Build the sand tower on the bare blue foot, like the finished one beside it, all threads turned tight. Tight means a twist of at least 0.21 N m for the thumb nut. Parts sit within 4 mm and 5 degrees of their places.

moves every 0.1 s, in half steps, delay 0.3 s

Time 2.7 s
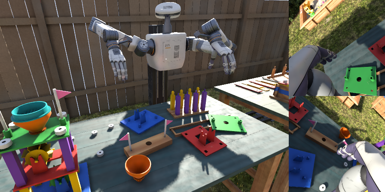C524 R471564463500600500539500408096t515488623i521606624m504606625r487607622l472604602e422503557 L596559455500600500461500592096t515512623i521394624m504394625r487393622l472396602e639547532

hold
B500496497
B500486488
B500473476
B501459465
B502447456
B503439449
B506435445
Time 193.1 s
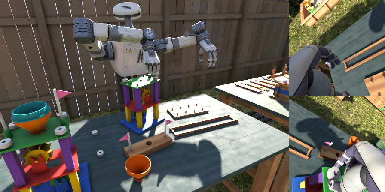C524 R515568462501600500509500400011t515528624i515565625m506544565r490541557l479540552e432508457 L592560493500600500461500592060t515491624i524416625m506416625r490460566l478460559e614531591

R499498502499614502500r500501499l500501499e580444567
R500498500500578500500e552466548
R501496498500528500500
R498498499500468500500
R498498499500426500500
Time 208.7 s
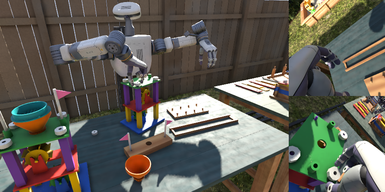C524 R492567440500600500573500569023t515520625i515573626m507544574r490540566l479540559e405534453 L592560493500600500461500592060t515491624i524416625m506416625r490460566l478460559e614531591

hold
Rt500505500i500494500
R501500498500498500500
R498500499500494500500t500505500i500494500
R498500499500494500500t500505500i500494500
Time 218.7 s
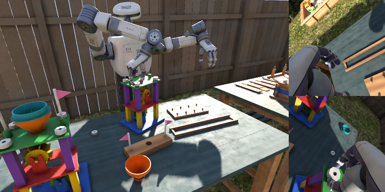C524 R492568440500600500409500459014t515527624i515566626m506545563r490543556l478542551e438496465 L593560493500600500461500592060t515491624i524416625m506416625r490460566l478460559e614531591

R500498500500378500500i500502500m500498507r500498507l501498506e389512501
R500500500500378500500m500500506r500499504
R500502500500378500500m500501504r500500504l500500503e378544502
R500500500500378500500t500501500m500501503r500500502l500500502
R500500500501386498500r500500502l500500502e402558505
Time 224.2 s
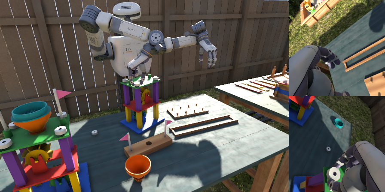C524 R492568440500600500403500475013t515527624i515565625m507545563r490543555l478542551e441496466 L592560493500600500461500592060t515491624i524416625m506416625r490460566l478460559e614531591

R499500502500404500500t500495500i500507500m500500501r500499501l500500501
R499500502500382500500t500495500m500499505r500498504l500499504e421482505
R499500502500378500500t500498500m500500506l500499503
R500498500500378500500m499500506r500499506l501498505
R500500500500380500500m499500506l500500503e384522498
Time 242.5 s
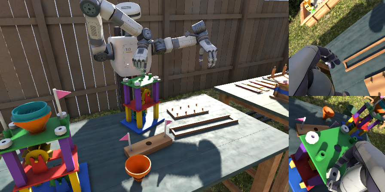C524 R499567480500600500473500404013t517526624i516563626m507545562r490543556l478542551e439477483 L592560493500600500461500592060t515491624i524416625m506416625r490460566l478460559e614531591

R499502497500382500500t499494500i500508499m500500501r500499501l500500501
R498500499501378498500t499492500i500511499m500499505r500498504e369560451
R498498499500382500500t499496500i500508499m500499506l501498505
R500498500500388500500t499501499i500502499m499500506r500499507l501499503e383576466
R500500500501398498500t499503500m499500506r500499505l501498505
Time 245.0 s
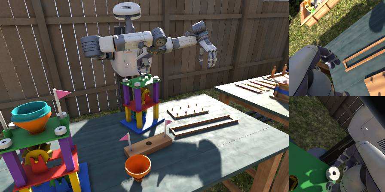C524 R500567480500600501431499572023t515520625i515573625m506543574r490540566l478539560e441526452 L593560493500600500461500592060t515491624i524416625m506416625r490460566l478460559e614531591

hold
hold
R501500503
hold
hold
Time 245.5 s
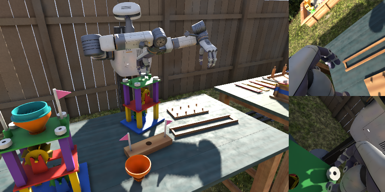C524 R499567480500600500430500571023t515520625i515573625m506543574r490540566l478539560e441524453 L593560493500600500461500592060t515491624i524416625m506416625r490460566l478460559e614531591

hold
R499500497500498500500t500506500i500495500
R499500497500496500500e497486503
R499500496500494500500t500506500i500495500
Rt500505500i500494500
R500500500500494500500t500505500i500494500
R500500500500502500500t500503499i500496499
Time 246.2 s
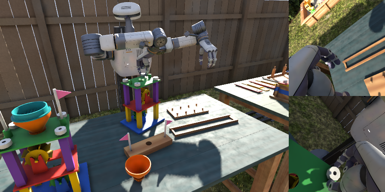C524 R499567479500600500429500570016t515525625i515569626m506543574r490540566l478539560e441524453 L592560493500600500461500592060t515491624i524416625m506416625r490460566l478460559e614531591

R498502499500544500500t500508497i501492497m500500498r500500498l501500498
R498502499500594500500t501514496i502487496m500500497r500500497e431494493
R499500497500624500500t501515496i502486496m500500497l501501497
R499498497500630500500t503515496m500500497r500500497e389488501
R500500500501632498500m500500497r500500497l501501497
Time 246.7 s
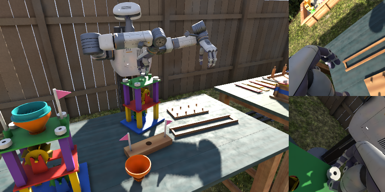C524 R500567479500600500440500580013t514527624i515566625m506544573r490540565l479539559e440523453 L593560493500600500461500592060t515491624i524416625m506416625r490460566l478460559e614531591

R500500500501632498500m500500497e375478520
R500500500501632498500m500500497r500500497l500500498
R498498499500630500500m500500497l500500498e393452542
R500498500501620498500
R500498500499608497500m500500497r500501498l500501498e440430553
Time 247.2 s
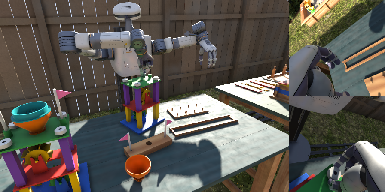C524 R499568479499600500543501590011t514528624i515566625m507544568r490540561l479540555e415520454 L592560493500600500461500592060t515491624i524416625m506416625r490460566l478460559e614532591

R502500501499600497500
R500500500498590499500e486404560
R500500500501584498500t503514496m500501499r500501499l500501499
R500498500500580500500
R500500500500578500500
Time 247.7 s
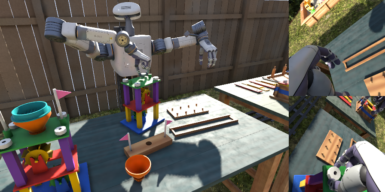C524 R499568479500600500598500518012t514528624i515566625m507544564r490541557l478541552e396506465 L592560493500600500461500592060t515491624i524416625m506416625r490460566l478460559e614531591

R500500500500578500500r500501499e543434543
R500500500500578500500e542474507
R500500500500592500500e556496482
R501500498501608498500
R502500501501622498500
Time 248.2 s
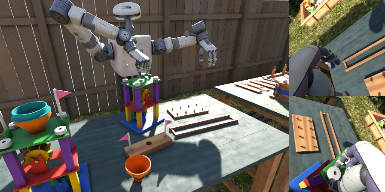C524 R499568479500600499589500455012t515528624i515566625m507545563r490542556l478542551e402484479 L593560493500600500461500592060t515491624i524416625m506416625r490460566l478460559e614531591

R504498501500628500500e638438555
R504500501500632500500e637466536
R503500499500632500500
R500500500500600500500
R500500500502554501500
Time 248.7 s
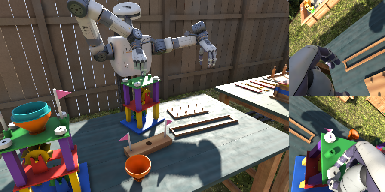C524 R499567479500600500515500401012t515528624i515566625m507545563r490543556l478542551e424477482 L592560493500600500461500592060t515491624i524416625m506416625r490460566l478460559e614531591

hold
hold
hold
hold
Rt503513497i502488497
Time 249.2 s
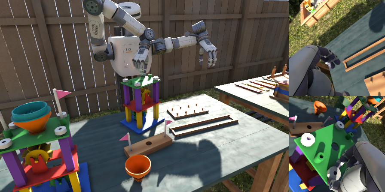C524 R499568479500600500460500408012t515528624i515566625m507545563r490543556l478542551e442475486 L592560493500600500461500592060t515491624i524416625m506416625r490460566l478460559e614531591

R500500500500496500500t502506499i501494499
R498498499500486500500t500499500i500501500
R500498500500446500500t500498500i500502500
R500500500500406500500t500496500i500504500
R498500499500378500500t500494500i500505500m500499503r500499502l500499502e383530453
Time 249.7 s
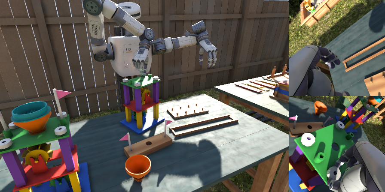C524 R499568479500600500462500408013t515528624i515567625m507545563r490543556l478542551e442475486 L592560493500600500461500592060t515491624i524416625m506416625r490460566l478460559e614531591

R496500499500374500500m500500506r500499504l501498503
R497500501500376500500t500497500m500500506r500497505l501498505e365564450
R499500502501382498500m500500506r500499506l500499504
R502500501501392498500m500499505e392578464
R501500498501402498500m500499504r500501503l500500502
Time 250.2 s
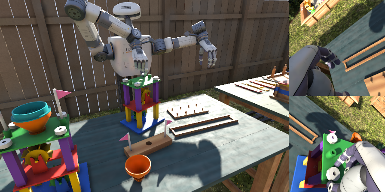C524 R499567479499600500543500410022t515521624i515573625m507544567r490541559l478540553e421480478 L592560493500600500461500592060t515491624i524416625m506416625r490460566l478460559e614531591

R501500498500408500500r500500502
R501500498501412498500r500500502l500500502e456580466
R502500501501414498500l500500502e473604452
R501500498500414500500e491614447
R499502497500408500500l501500501
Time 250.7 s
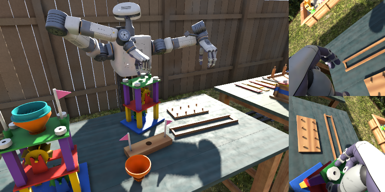C524 R499567479499600500596501474023t515521624i515573625m507543574r490541565l478539558e398498469 L592560493500600500461500592060t515491624i524416625m506416625r490460566l478460559e614532591

R499500497500402500500
R500500500500394500500
R501500503500384500500e576546463
R502502501500376500500
R502502501500372500500e613526472
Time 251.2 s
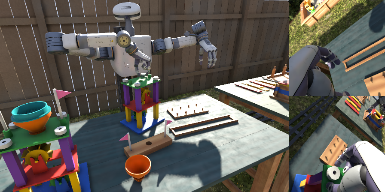C524 R499567479500600500588500547023t515520624i515573625m507543574r490541566l479539560e397521458 L592560493500600500461500592060t515491624i524416625m506416625r490460566l478460559e614531591

R502502501500370500500
R502500501498370499500e620506491
R500500500498372499500
R500500500497372501500e605468512
R500500500497394501500e580446518
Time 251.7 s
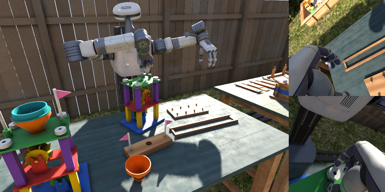C524 R499567479500600500503499600023t515520624i515573625m507543574r490541566l479539560e420530451 L592560493500600500461500592060t515491624i524416625m506416625r490460566l478460559e614531591

R500498500497438501500e541444517
hold
hold
hold
hold
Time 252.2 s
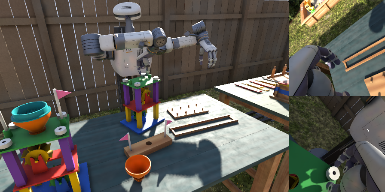C524 R500567480500600501430500571023t515520624i515573625m507543574r490541566l479539560e441524453 L593560493500600500461500592060t515491624i524416625m506416625r490460566l478460559e614531591

hold
R502500501500498500500t500505500i500495500
R500500500500496500500e503484505
R501502498500496500500t500505500i500495500e505482506
R500500500498496499500t500504500i500495500e502478507
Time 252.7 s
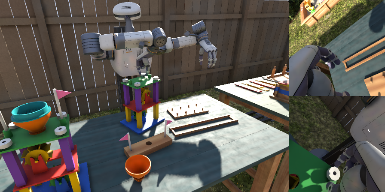C524 R499567479500600500430500571022t515521624i515573625m507543574r490541566l479539560e441523453 L593560493500600500461500592060t515491624i524416625m506416625r490460566l478460559e614531591

R500500500500494500500t500504500i500495500e503490503
R500500500500502500500t500502499i500497499e499494502
R501502498500544500500t501507498i501492498m500500499r500500499l500500499e472498496
R501502498500590500500t501513496i502487496m500500497r500500497l500500497
R499500497500618500500t501514496i502486496
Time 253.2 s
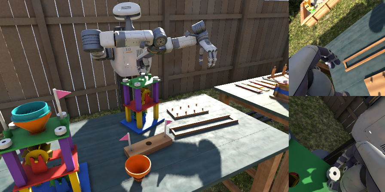C524 R499567479500600500427500568015t515526625i515568626m507543574r490541566l479539560e441520454 L592560493500600500461500592060t515491624i524416625m506416625r490460566l478460559e614531591

R498500499500626500500i502485496m500500497r500500497l501500497
R498498499500628500500t502513497i502486496m500500497r500500497l501501498e385492506
R500500500501628498500m500500497l501501498
R500500500501628498500m500500497r499500497l500500498e384470529
R500500500501628498500
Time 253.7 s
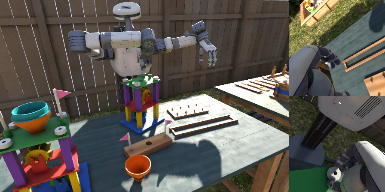C524 R499568479499600499498501600013t514527624i515567625m507543570r491541562l479540556e427520453 L592560493500600500461500592060t515491624i524416625m506416625r490460566l478460559e614531591

R501498498501620498500m500500497r500500497l500500498e412444548
R500498500499614497500
R500498500499604497500m500500497r500501498l500501498e460412563
R499500502501594498500
R500500500501584498500e510388574
